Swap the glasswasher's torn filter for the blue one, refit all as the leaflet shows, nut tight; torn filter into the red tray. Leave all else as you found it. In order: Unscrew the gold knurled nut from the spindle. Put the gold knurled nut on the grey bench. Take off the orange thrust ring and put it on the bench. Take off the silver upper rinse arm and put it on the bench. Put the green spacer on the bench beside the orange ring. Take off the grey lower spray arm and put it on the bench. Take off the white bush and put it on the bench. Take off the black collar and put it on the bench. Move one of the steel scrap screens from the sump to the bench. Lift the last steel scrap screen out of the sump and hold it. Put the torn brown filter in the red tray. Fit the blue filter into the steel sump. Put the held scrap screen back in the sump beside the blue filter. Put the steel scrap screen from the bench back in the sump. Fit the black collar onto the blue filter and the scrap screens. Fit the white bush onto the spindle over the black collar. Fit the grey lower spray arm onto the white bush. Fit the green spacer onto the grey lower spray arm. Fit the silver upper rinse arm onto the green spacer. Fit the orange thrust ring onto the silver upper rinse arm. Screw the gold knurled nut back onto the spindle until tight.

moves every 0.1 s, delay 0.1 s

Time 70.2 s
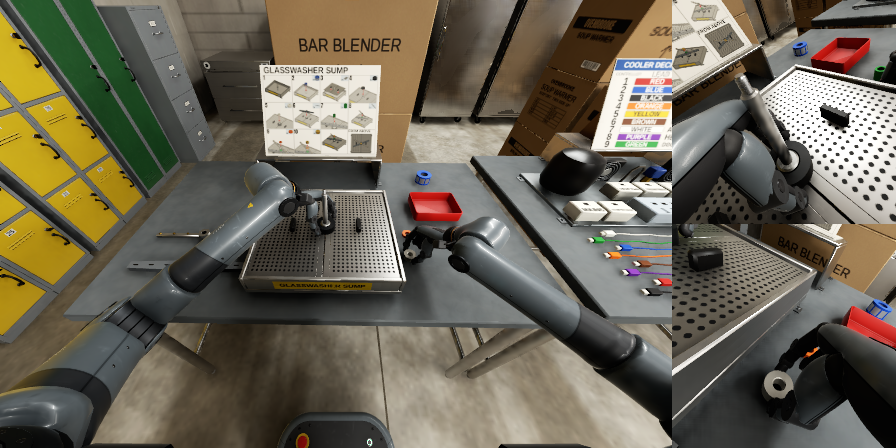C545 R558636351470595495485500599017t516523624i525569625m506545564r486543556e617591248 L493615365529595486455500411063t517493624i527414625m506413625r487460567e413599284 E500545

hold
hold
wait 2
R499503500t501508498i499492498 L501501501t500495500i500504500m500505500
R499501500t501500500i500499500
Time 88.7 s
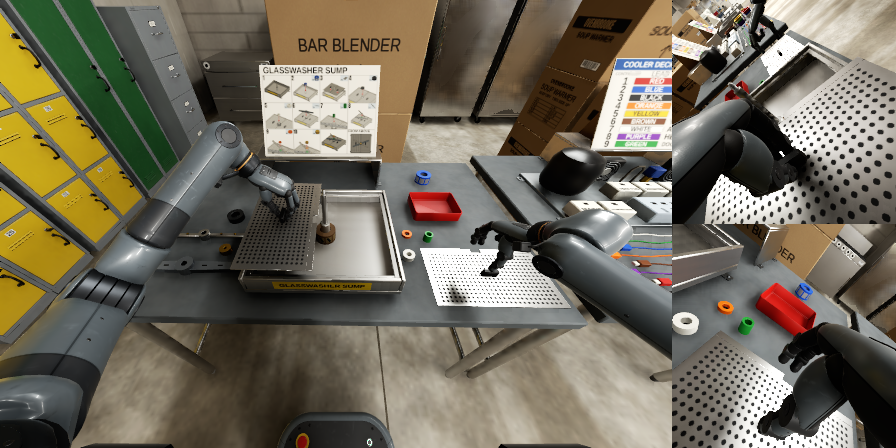C545 R596617338492600501498499600068t517504624i527588625m506588625r487540566e626573225 L463604362502600500400502503008t516465623i525441625m506441624r487458557e407586291 E500545

R451490516499493506500 L452499479
R452490516499494506500t500501500 L453499479500501500500
R452490515499494506500 L453500480
R451490516499494506500 L453500480
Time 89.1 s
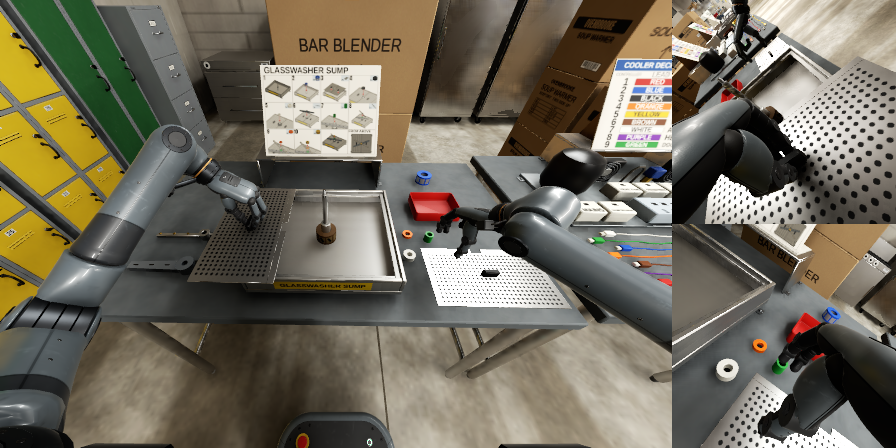C545 R575613345484599497489501599068t517504624i527589625m506588625r487540566e626573240 L443604354502600501400502503008t516465623i525441625m506441624r487458557e396586280 E500545

R451491516499494506500 L452500480499500499500
R451491516499494506500 L452501480e477486474
R452492516499494506500 L452501480e477482473
R452492515499494506500 L455500481e483486476
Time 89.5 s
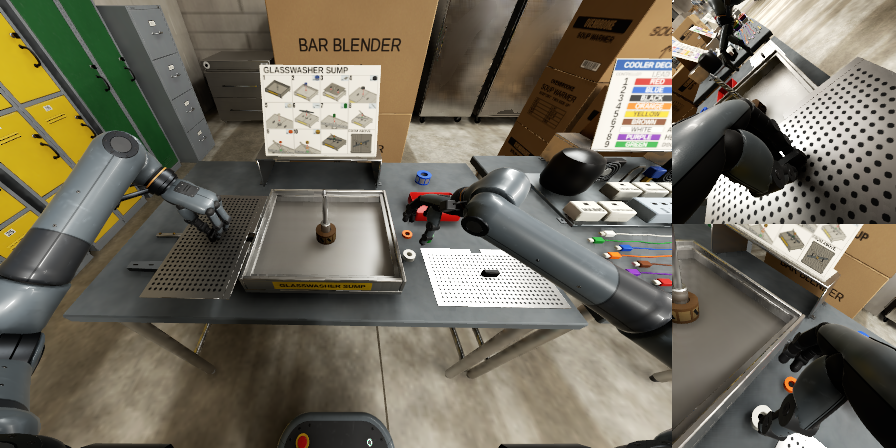C545 R553609353476597493480502598068t517504624i527589625m506588625r487540566e621579256 L422604345503600500400503503008t516465623i525441625m506441624r487458557e386584268 E500545

R451496515499494506500 L465500485e487487482
R451500516499494506500 L476500490e489485487
R452503517499494506500 L488499495e494489494
R453506516499494506500 L497499498e498495499
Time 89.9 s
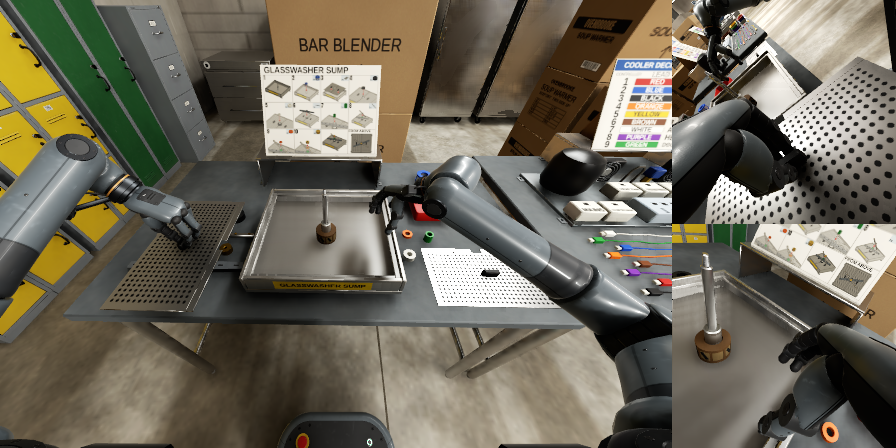C545 R531608360468594488470502595068t517504624i527589625m506588625r487540566e611585273 L408605340503600500400503503008t516465623i525441625m506441624r487458557e380577259 E500545

R453508515499495506500
R455507515499495506500
R465505512500496505500
R476504508500497503500
